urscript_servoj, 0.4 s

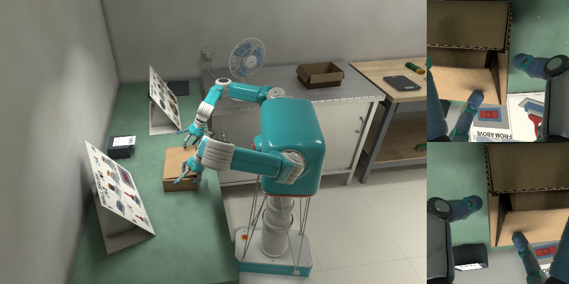R joints 81 45 -65 112 67 -80 28, 490 -84 87, 41 19 -89, 49 78 39, 49, tips 0 -30 123, 97 0 108, 0 33 123, -96 0 108. L joints 119 54 -113 124 75 -53 62, 454 147 87, 44 -5 -90, -71 59 -38, 49, tips 0 30 123, 95 0 110, 0 -32 123, -90 0 114. Torso joints 393. Base. Camera 220 1138 1045, 9 -79 -60, -99 -10 -2
servoj([1.4079, 0.7889, -1.1393, 1.9534, 1.1707, -1.3972, 0.4963]) # right
rq_move(155) # right
set_thumb([0.000, -0.030, 0.123]) # right
set_index([0.097, 0.000, 0.108]) # right
set_middle([0.000, 0.033, 0.123]) # right
set_ring([-0.096, 0.000, 0.108]) # right
servoj([2.0782, 0.9414, -1.9668, 2.1711, 1.3171, -0.9300, 1.0898]) # left
rq_move(156) # left
set_thumb([0.000, 0.030, 0.123]) # left
set_index([0.095, 0.000, 0.110]) # left
set_middle([0.000, -0.032, 0.123]) # left
set_ring([-0.090, 0.000, 0.114]) # left
set_torso([0.393])
set_base([0.000, 0.000, 0.0000])

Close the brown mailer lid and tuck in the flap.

servoj([1.3792, 0.7928, -1.1557, 1.9590, 1.1500, -1.3677, 0.4554]) # right
rq_move(163) # right
set_thumb([0.000, -0.030, 0.124]) # right
set_index([0.096, 0.000, 0.108]) # right
set_middle([0.000, 0.029, 0.122]) # right
servoj([2.0594, 0.9334, -1.9993, 2.1784, 1.2727, -0.8899, 1.0842]) # left
rq_move(161) # left
set_thumb([0.000, 0.031, 0.123]) # left
set_index([0.097, 0.000, 0.107]) # left
set_middle([0.000, -0.029, 0.123]) # left
set_ring([-0.094, 0.000, 0.110]) # left
set_torso([0.391])
set_base([0.000, 0.000, -0.0001])
